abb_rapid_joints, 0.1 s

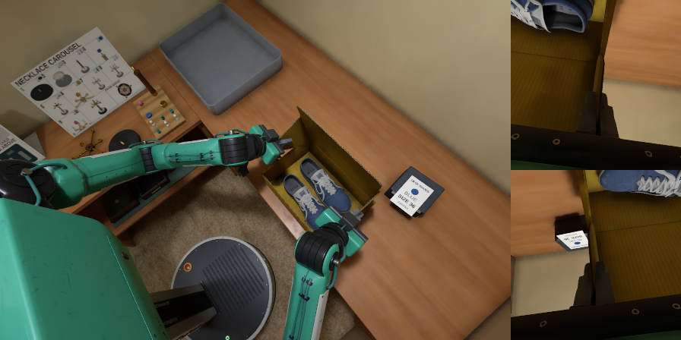R joints 19 18 -29 115 1 -79 30, 628 -152 1024, 75 5 -66, -7 100 -1, 2. L joints 24 24 -38 115 3 -79 40, 629 143 1022, 75 -4 -66, 6 100 1, 2. Torso joints 785. Base. Camera 427 -161 1724, 9 38 -92, 79 -59 -16
T_ROB_R: MoveAbsJ [18.7,17.8,-29.1,115.4,1.3,-79.2,30.1], vmax, fine, tool0;
T_ROB_R: g_MoveTo 2.4;
T_ROB_L: MoveAbsJ [24.2,23.9,-38.1,114.8,3.2,-79.3,40.4], vmax, fine, tool0;
T_ROB_L: g_MoveTo 2.4;
Set_torso [784.8];
Set_base [0.0,0.0,0.0];

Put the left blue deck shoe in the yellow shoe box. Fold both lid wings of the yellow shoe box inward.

T_ROB_R: MoveAbsJ [14.1,15.4,-30.4,116.3,-9.4,-74.4,36.5], vmax, fine, tool0;
T_ROB_R: g_MoveTo 0.7;
T_ROB_L: MoveAbsJ [19.6,21.7,-39.4,115.3,-8.4,-75.9,47.1], vmax, fine, tool0;
T_ROB_L: g_MoveTo 0.9;
